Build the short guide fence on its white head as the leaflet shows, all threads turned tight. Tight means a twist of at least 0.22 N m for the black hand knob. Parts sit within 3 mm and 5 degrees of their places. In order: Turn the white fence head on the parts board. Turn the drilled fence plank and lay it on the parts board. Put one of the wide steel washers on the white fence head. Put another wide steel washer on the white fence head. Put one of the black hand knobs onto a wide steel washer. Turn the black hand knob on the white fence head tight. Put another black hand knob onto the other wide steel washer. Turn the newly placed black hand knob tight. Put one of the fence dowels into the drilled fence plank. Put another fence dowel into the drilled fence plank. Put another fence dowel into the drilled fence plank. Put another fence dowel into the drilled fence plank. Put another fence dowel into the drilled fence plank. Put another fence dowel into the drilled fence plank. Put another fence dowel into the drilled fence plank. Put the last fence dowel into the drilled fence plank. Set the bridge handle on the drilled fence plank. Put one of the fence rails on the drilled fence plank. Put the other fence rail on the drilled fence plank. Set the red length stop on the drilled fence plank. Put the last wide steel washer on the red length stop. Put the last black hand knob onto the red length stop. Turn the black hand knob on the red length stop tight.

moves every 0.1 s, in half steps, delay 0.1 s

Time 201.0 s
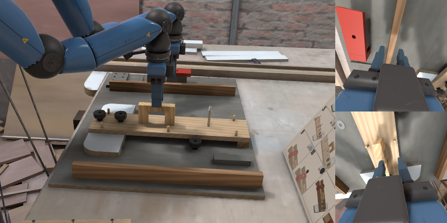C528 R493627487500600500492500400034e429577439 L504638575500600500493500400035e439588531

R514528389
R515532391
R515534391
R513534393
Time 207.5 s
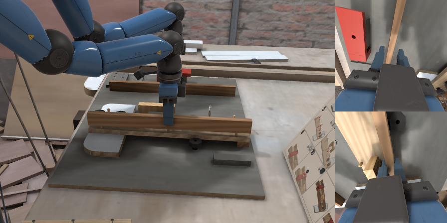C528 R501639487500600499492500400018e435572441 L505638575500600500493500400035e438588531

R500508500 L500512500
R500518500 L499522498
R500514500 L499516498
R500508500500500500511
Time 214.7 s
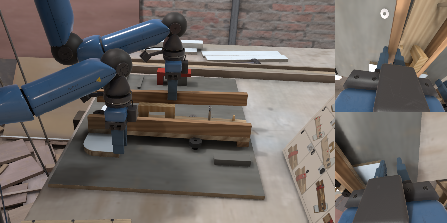C528 R469642454500600499491499400029e400593414 L504634518500600500498500400018e426593513

L498500480500506500500
L497502463500510500500
L496506461500510500500
L496508468500508500500
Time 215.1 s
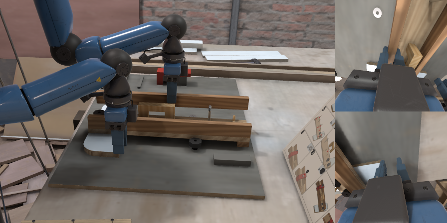C528 R469642454500600499491499400029e400593414 L503635512500600500492500400018e425593512

L497506482
L498504494498498499500
L500502500498496499500
L501500502500498500500
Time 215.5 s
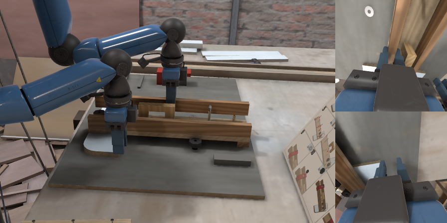C528 R469642454500600499491499400029e400593414 L503637509500600500492500400018e424593512

L500498500
hold
hold
hold
L500500500
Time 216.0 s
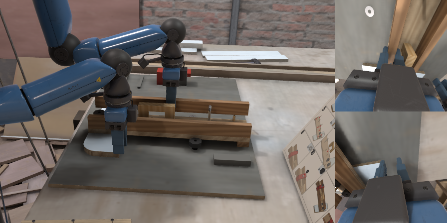C528 R469642454500600499491499400029e400593414 L503637509500600500492500400018e424593512

L500502500
L500504500
L500506500
L498508501
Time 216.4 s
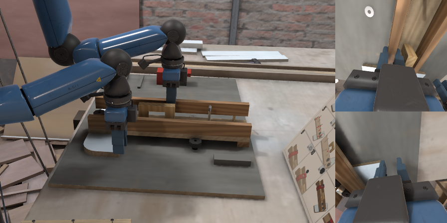C528 R469642454500600499491499400029e400593414 L503638510500600500492500400018e424593512

L498508501
L498506501
hold
hold
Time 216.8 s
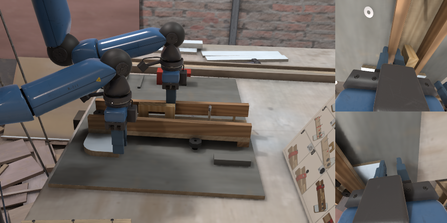C528 R469641454500600499491499400029e400593414 L503639510501600500492500400018e423593512

hold
hold
hold
hold
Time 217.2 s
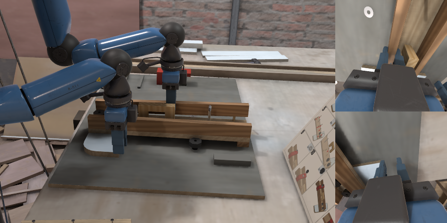C528 R469642454500600499491499400029e400593414 L503639510501600500492500400018e423593512

hold
hold
L500486500
L499474502
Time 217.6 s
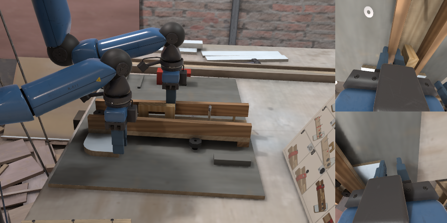C528 R469642454500600499491499400029e400593414 L503638510500600500492500400018e424593512

L503474516500496500500
L503480530500494500500
L504488539500492500500
L503496537500492500500
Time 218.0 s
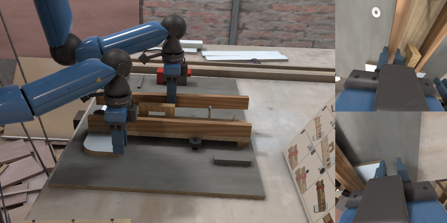C528 R469642454500600499491499400029e400593414 L503634515500600500496500400018e425593512

L503500522
hold
hold
hold
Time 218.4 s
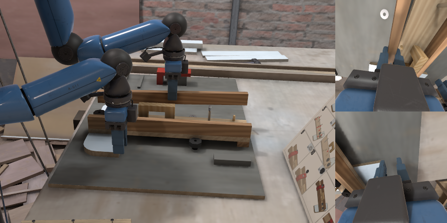C528 R469642454500600499491499400029e400593414 L504634518500600500498500400018e426593513

hold
hold
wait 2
L495500478500506500500
L494504460501510502500
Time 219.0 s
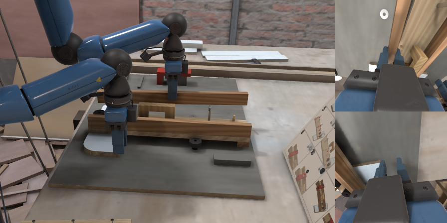C528 R469642454500600499491499400029e400593414 L504634518500600500497500400018e425593513

L494506460501510502500
L494506468501508502500
L497506482
L498504494500498500500
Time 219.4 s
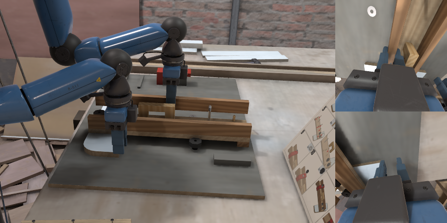C528 R469642453500600499491499400029e400593414 L502636510498600501490500400018e425593511

L500502500
hold
hold
hold
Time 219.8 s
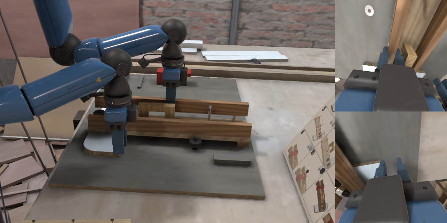C528 R469642454500600499491499400029e400593414 L502637509499600500491500400018e425593511

L500500500
L500502500
L500504500
L500506500
L500508500
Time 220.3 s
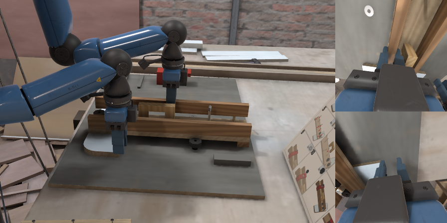C528 R469642454500600499491499400029e400593414 L503638509499600500491500400018e425593511

L499508498
hold
L498500501
hold
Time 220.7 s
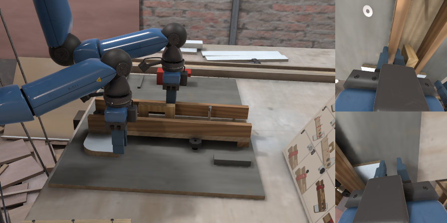C528 R469642454500600499491499400029e400593414 L503639509499600501491500400018e424593511

L500498500
L500500500
L500508500
L500516500
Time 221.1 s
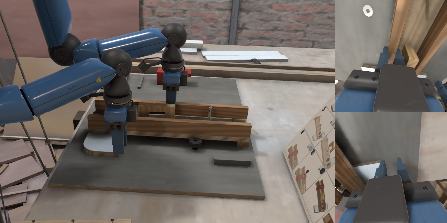C528 R469642454500600499491499400029e400593414 L503640509499600500491500400018e424593511

L500514500
L500508500500500500511
hold
L498500501500500500500
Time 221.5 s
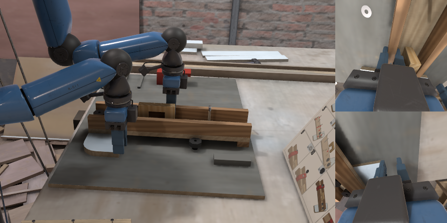C528 R469642454500600499491499400029e400593414 L503643509499600500491500400020e424593511

hold
L500496500
L500478500
L500458500
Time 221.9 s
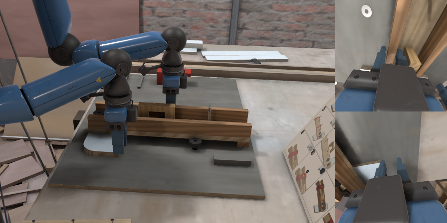C528 R469642454500600499491499400029e400593414 L503641510499600500491500400029e424593512

L500444500
L500440506500500500504
L500450535499500498500
L503468570501500496509
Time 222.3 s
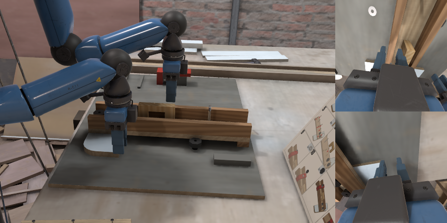C528 R469642453500600499491500400029e400593414 L503629513500600500491500400029e426593512

L502492596500498500500
L502508610499498504506
L504514614
L503516612502500499505
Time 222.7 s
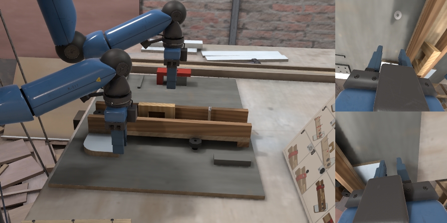C528 R469642454500600499491499400029e400593414 L504629536499600499492499400044e430592517

L503514612
L501514613502498499506
L502514615
L504516614502500499505
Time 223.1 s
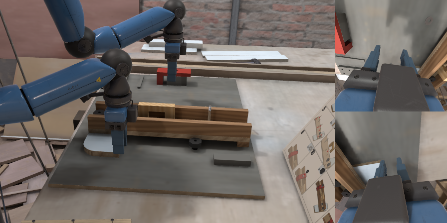C528 R469642453500600500491500400029e400593414 L504632561500600500493500400055e435590525

L504516614
L504514614500500500505
L504512610
L503512604502498499500
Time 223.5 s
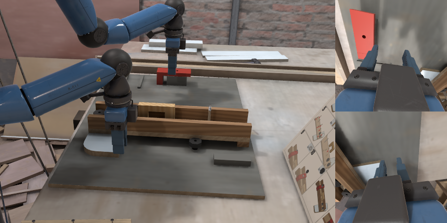C528 R469642454500600499491500400029e400593414 L505636586499600499493499400065e443584538

L501510579
L501506552
L502502527
hold
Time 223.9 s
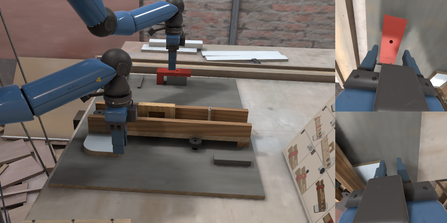C528 R469642454500600499491499400029e400593414 L505637599500600499494499400065e447580545

hold
hold
L504504499
L506512498500502500500
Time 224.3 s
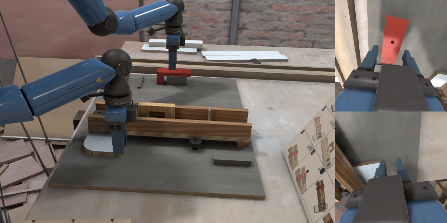C528 R469642454500600499491499400029e400593414 L506638599500600500494500400065e447580545

L504532499
L499546498
L499532498
L500510500501500498460
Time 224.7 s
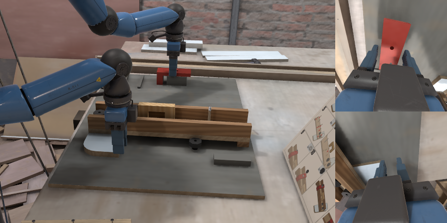C528 R469642454500600499491499400029e400593414 L506645599500600500493500400065e447579545

L500500500501500498460
L498500501500500500460
L500498500500500500460
L500498500500500500460
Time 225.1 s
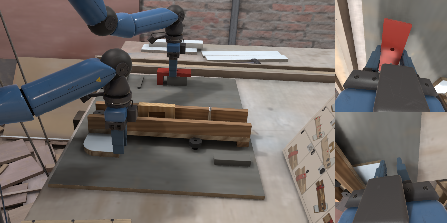C528 R469642454500600499491499400029e400593414 L506645599500600500493500400050e447580545

L500500500500500500490
L500496500500500500490
L500482500500500500490
L500466500
L499452498
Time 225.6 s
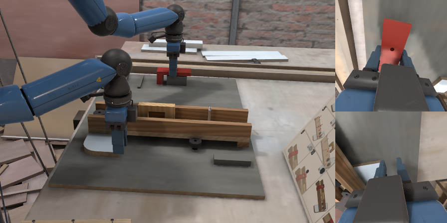C528 R469642454500600499491499400029e400593414 L506643599500600500493500400050e447580545

L500446492500502500500
L500448460500518500500
L500456425499536502500
L502472397499548502500
